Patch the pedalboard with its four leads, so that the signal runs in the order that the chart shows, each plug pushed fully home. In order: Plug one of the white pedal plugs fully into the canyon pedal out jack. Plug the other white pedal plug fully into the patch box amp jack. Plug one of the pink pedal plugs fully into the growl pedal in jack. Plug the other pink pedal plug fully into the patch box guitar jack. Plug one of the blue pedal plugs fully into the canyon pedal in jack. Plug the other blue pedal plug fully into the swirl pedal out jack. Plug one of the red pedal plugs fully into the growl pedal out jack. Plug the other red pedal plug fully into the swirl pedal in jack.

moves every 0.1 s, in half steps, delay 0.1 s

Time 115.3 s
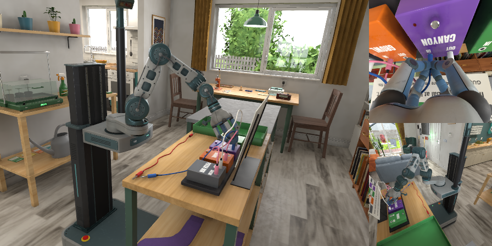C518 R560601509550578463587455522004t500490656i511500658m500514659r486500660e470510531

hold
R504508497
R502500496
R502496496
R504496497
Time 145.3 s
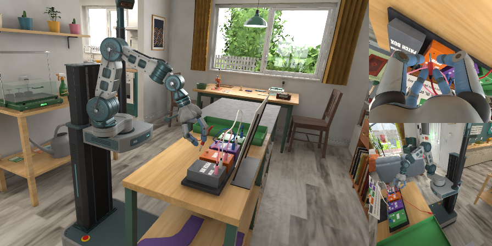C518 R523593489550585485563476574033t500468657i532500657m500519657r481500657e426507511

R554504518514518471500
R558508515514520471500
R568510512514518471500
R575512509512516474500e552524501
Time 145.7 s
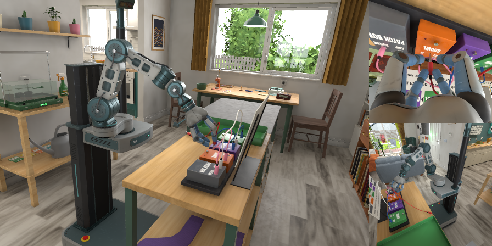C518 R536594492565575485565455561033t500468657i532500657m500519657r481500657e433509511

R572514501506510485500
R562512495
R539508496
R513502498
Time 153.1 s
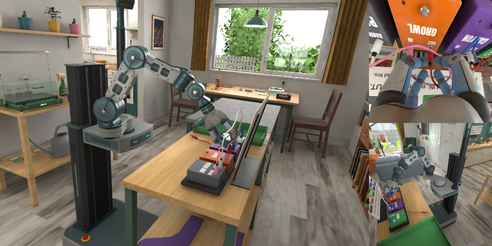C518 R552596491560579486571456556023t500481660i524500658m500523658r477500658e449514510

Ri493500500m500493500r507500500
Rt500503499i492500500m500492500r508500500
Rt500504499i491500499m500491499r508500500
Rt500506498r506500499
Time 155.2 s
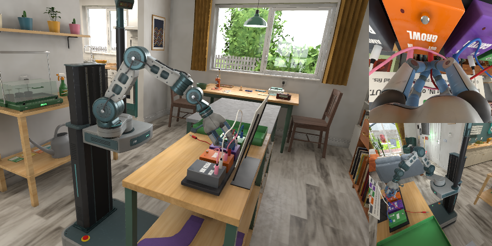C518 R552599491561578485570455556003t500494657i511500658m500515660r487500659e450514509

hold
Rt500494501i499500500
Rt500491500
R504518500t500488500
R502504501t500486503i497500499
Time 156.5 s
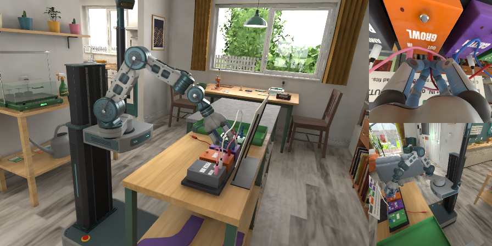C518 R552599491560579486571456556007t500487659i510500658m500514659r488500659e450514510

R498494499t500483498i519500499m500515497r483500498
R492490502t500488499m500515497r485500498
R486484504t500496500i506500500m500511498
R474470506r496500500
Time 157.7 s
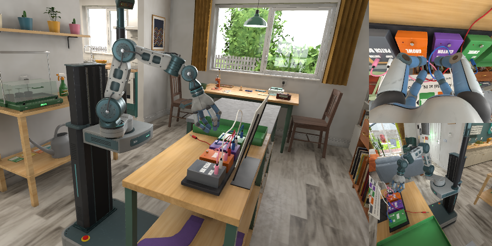C518 R532585511539592494585466539032t500475657i526500657m500526657r474500657e438507515

R482504566519514528500
R484506567520514529500
R485508565520514529500e546518503
R489510562520514529500
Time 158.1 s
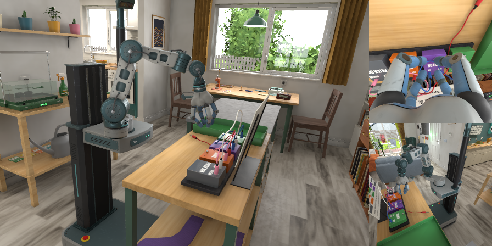C518 R528586526520598505594480526032t500475657i526500657m500526657r474500657e446509516

R488510560521514528500
R493512560521514528500
R493514558520514529500
R493518558520514529500
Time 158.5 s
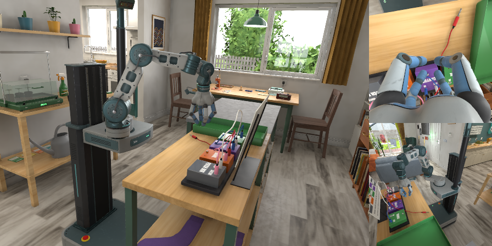C518 R525588540501598518599497514032t500475657i526500657m500526657r474500657e458512516

R493520558521514528500
R493522560521514528500
R493524560522514530500
R494526561522514530500
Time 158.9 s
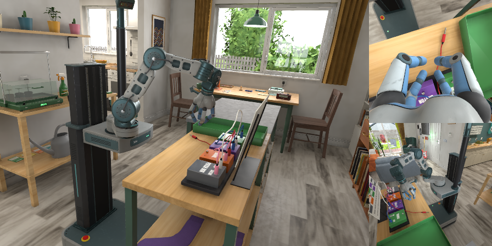C518 R523592553485593533599515504032t500475657i526500657m500526657r474500657e473515518

R495530563520514529500
R492536564521514528500
R495544563521514528500
R496554562520514527500
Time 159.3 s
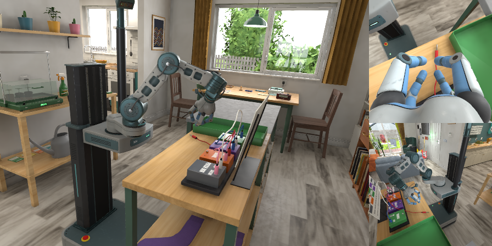C518 R522598567470582549594535497032t500475657i526500657m500526657r474500657e487521521

R496566562518514526500
R496572548514510517500
R498570529
R498546512502500501500
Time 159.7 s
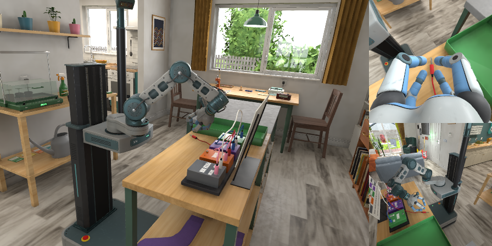C518 R521612579462571560586550495032t500475657i526500657m500526657r474500657e497530524

R499518502
hold
hold
R499510502
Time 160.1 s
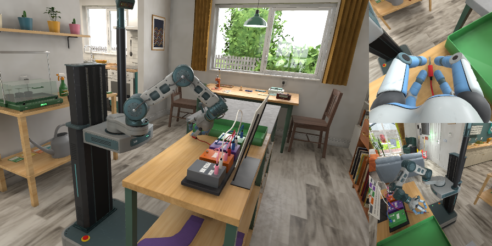C518 R521616579462570560586550495032t500475657i526500657m500526657r474500657e498531524

R501520503500496500500
R502524501
R502526501
R500520500
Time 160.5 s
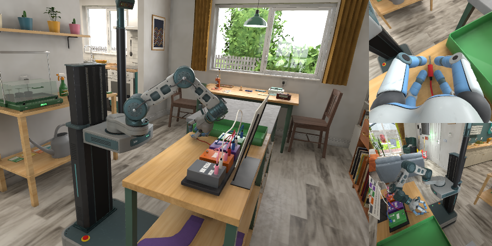C518 R521621580461570559586550497032t500475657i526500657m500526657r474500657e500534525

R500514500
hold
R500508500
Rm500503502
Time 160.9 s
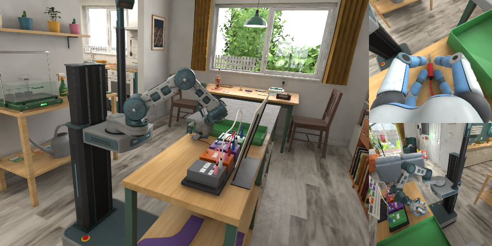C518 R521623580461570560587550497029t500475657i526500657m500523656r477500656e501535525

Rm500504502r496500502
Rt500493500i507500500m500493500r507500500
Rm500485493r511500497
hold
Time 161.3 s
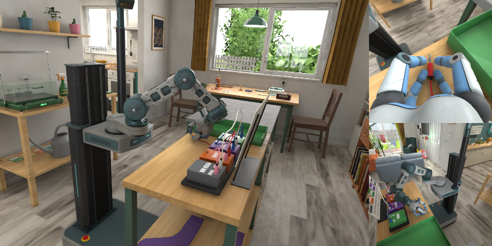C518 R521623580461570559587550497030t500471657i528500657m500521656r480500656e501535525

Rm500488493r507500498
Rm500489494r506500498
hold
Rm500490495r505500498
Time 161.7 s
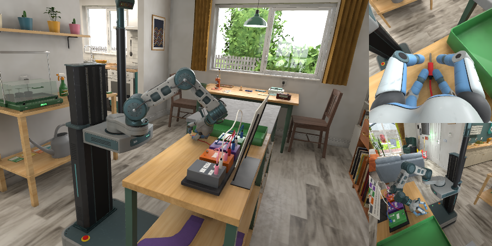C518 R521623580461571559586550497033t500468657i532500657m500520655r481500656e501535525

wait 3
Rm500489497r513500495
Rm500487494r514500494
hold
hold
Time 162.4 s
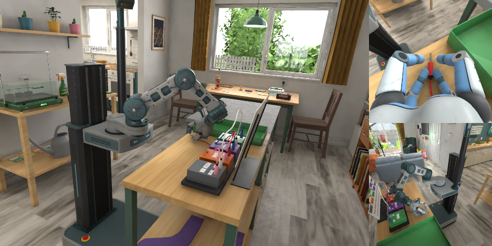C518 R521623580461571559587550497033t500468657i532500657m500519656r481500656e501535525

Rr513500494
Rm500487494
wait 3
R499494502
R499482502
R500462500e484484496
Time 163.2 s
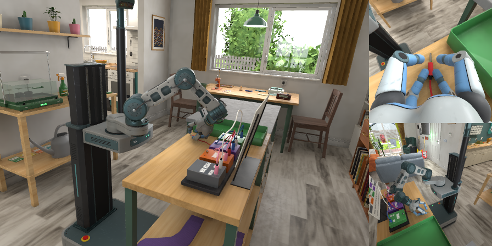C518 R521622580461571559586550497033t500468657i532500657m500519656r481500657e500534525

R503446495499500497500e484478496
R521442482491496488500e478470499
R535448473483492481500
R527468480487494486500
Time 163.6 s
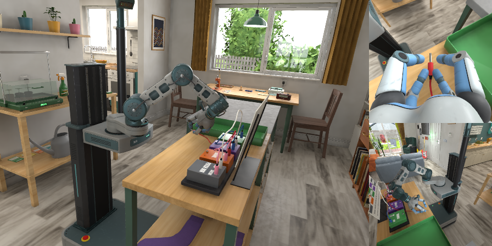C518 R524611577465576555589545496033t500468657i532500657m500519656r481500657e495528525

R511490492
hold
hold
R516484488491496488500
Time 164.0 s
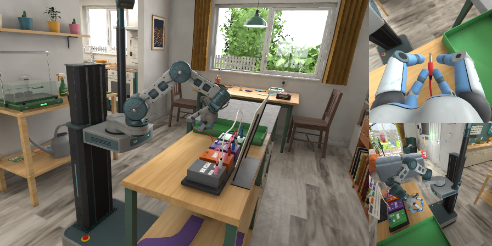C518 R527609575467579551591541496033t500468657i532500657m500519656r481500657e495527525

R532468474480492478500
R535464469478490474500
R534470471478490474500
R530472473476492473500
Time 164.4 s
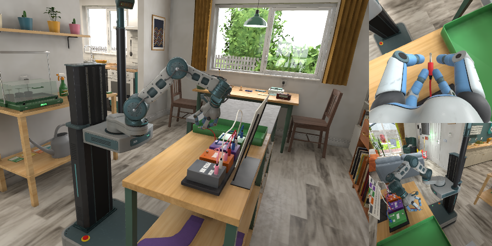C518 R533603570477589539597526497033t500468657i533500657m500519656r481500657e488522526

R527474476476492473500
R526476478477490471500
R528480479477490471500
R525480479474490472500
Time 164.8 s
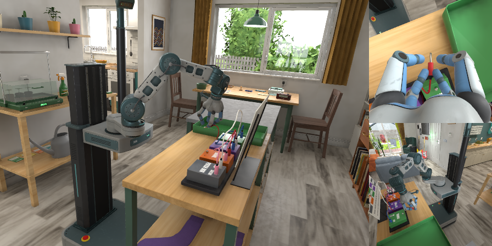C518 R540598564494597522600506501033t500468657i533500657m500519656r481500657e478518528

R523482478474490472500
R522486480477490471500
R522490480477492471500
R523492478475492470500
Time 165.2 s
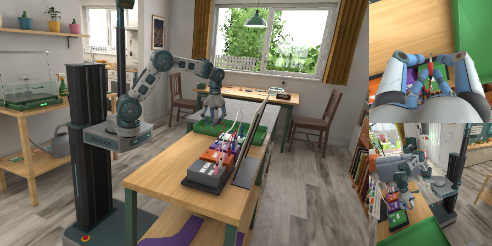C518 R545595559512599506599487509033t500468657i533500657m500519656r481500657e470516531

R523494478472490471500
R524494477474490472500e481498517
R524498477474490472500e486502517
R527500476474492472500e487502516
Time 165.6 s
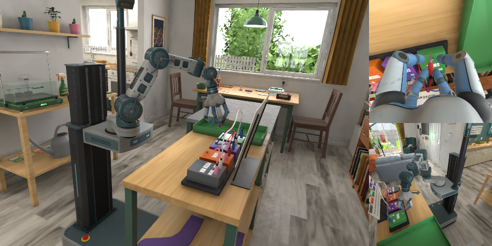C518 R551593554532594490593470520033t500468657i533500657m500519656r481500657e466515535

R529502477474492472500
R532506474474490472500
R536508472475490470500
R542512468477490471500
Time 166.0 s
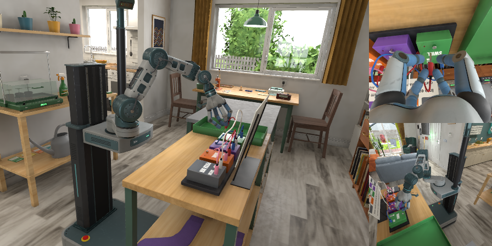C518 R558594548551583477584457533033t500468657i533500657m500519656r481500657e465516537

R548514467478492474500
R552516467486494483500
R549514472495498493500
R531508481
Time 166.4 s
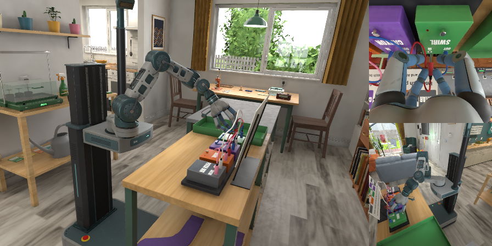C518 R569596541564571470575450542033t500468657i533500657m500519656r481500657e470519539

hold
hold
R500500500
hold
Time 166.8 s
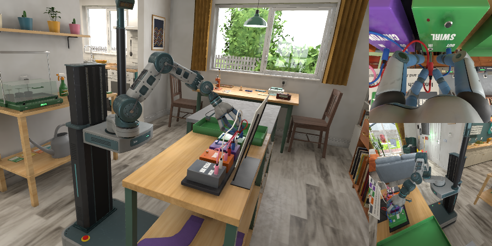C518 R571597539564571470575450542033t500468657i533500657m500519656r481500657e471520539

R500502500
R500508500498498499500
R500512500
R500512500
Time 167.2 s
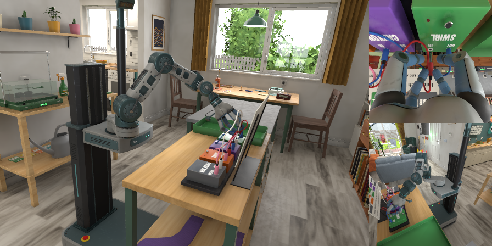C518 R572598539565570470575450543033t500468657i533500657m500519656r481500657e472520539

R500512500
R500514500
R500512500
hold
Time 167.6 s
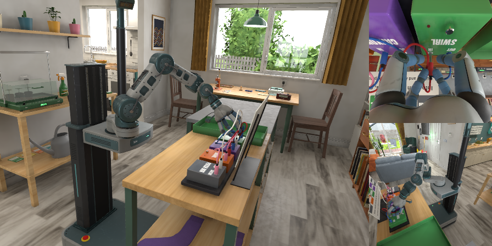C518 R572601539565570470575450543033t500468657i533500657m500519656r481500657e472521539

hold
hold
hold
R500508500
R500516500
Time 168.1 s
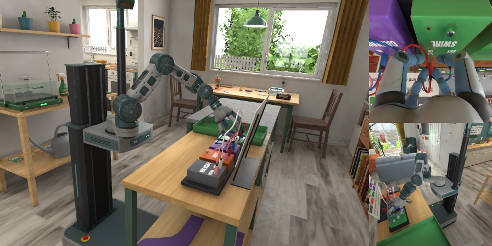C518 R572601539565570470575449543033t500468657i533500657m500519656r481500657e473521539

R500518500
R498516499499500502500
R498514499
hold
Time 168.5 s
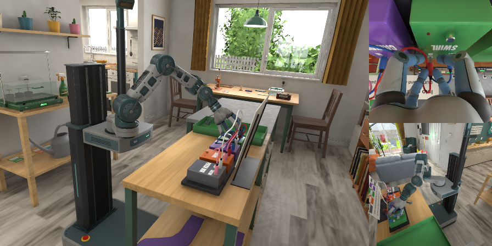C518 R571604539565570470575450543033t500468657i533500657m500519656r481500657e474522540

hold
hold
Rt500502500i498500500m500507499r493500499
hold
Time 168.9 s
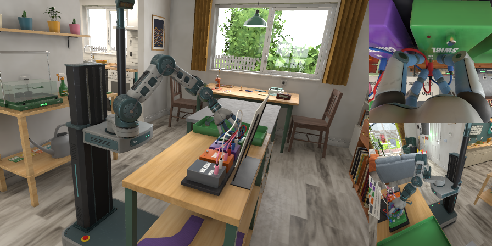C518 R572604539565570469575450543033t500468657i533500657m500519656r481500657e474522540

Rm500507499r493500499
Ri499500501m500507499r492500500
Rm500506500r493500501
Rm500503501r495500501
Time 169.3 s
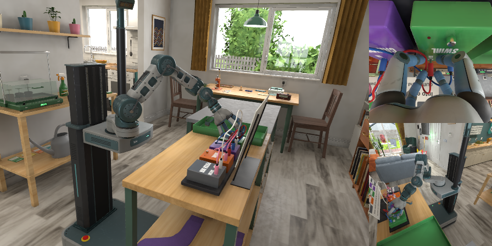C518 R571605539564570470575450544039t500470657i530500658m500528655r473500655e474522540

Rr498500501
Ri501500499
Rr500500501
hold
Rm500500501r499500501
hold
R502496501502500501500m500500501
R506482497503500506500m500500501
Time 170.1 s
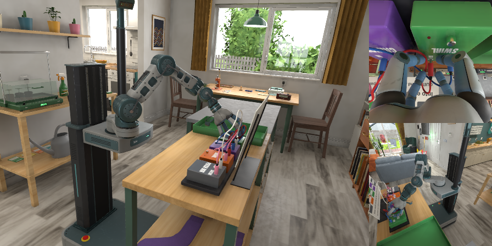C518 R571605539564570470575450543042t500470657i531500657m500530656r471500657e474522540

R512466495507500513500
R515458494508500514500
R514460492508502514500
R509474496
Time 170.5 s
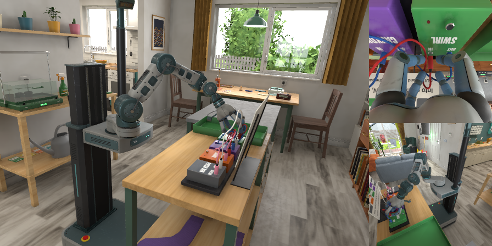C518 R574598538558577473579455541041t500470657i531500657m500530657r470500657e475520537

hold
R500498500
R500500500500500500500
R500500500t500511500i493500501m500493501r507500501
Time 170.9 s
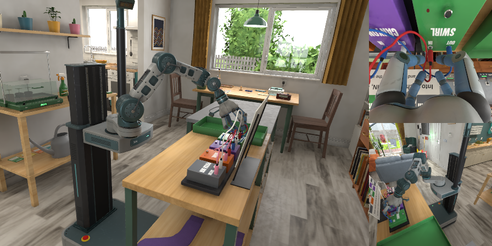C518 R574595538556579474580456540041t500470657i531500657m500530657r470500657e475520537

Rt500510503
Rt500510502i493500501m500493501r507500501
Rt500513499i493500501m500493501r507500501
Ri493500501m500493501r507500501
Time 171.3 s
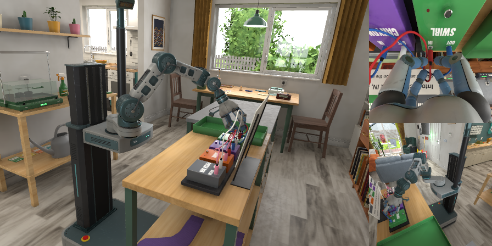C518 R574595538556579474581456540023t500481660i524500658m500523658r477500658e475520537

Ri493500500m500493500r507500500
Rt500503499i493500500m500492499r508500499
Rt500504499i491500499m500492498r508500498
R500500500m500494499
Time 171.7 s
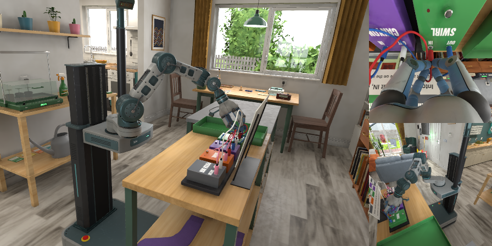C518 R574595538556579474581456540006t500490658i516500659m500515659r485500658e475520537

Rt500504499r505500499
Ri495500499
Rt500504498i492500497
Ri489500495
Rt500505497i487500493
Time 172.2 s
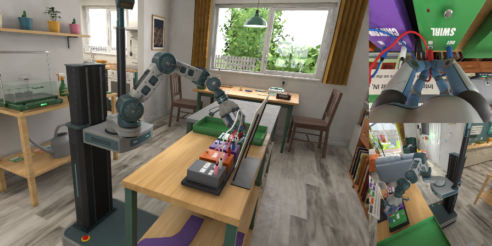C518 R574595538556579474581456540004t500491658i512500659m500514659r486500659e475520537

R500506500t500504496
R500512500t500503497i488500493
R498518499t500501499
R498524499t500500501i492500495
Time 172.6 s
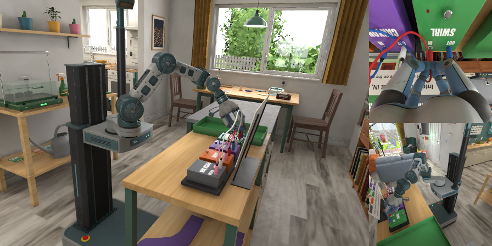C518 R574596538556578474580456540003t500492656i507500656m500514659r486500659e475520537

R500528500t500499502i496500498
R501534498i499500500e504514500
R501536498i501500501e506516501
R501530498t500498501i501500501e506512501
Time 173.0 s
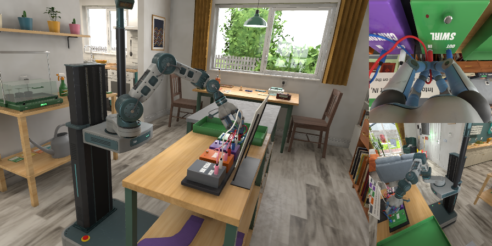C518 R574599538557578474580455540003t500492657i508500657m500514660r485500660e475521537

R501530498
hold
Ri502500501
Rt500497502i503500502
R502526496t500496503
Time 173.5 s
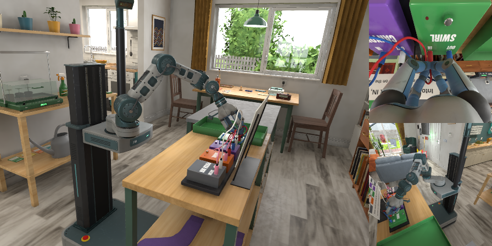C518 R574599538558578474580454540003t500492657i508500657m500514660r485500660e475521537

R502514496t500497502i502500501
R502502496t500498501i501500501
R502498496t500497501i502500501
R501494498t500497502
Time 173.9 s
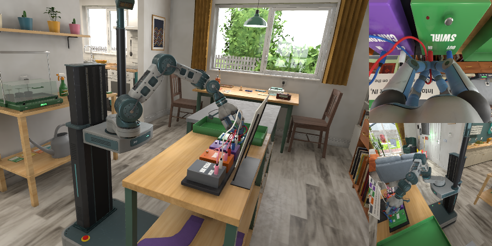C518 R574599538556579474580456540004t500491657i509500657m500514659r486500660e475521537

Rt500497502
Rt500499500i500500501
Rt500502499i499500500
hold
Rt500496499i505500499m500502498r499500498
Rt500484500i518500499m500515497r485500497
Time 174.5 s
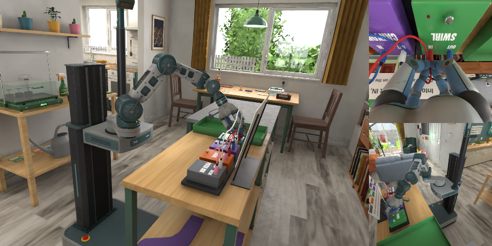C518 R574599538556579474581456540007t500488658i512500658m500514659r486500659e475521537

R500496500t500477500i528500499m500530496r470500496
R497496501t500469500i535500500m500539497r461500497
R496498503t500470499i531500500m500531500r469500499
R495496502m500524500r483500501
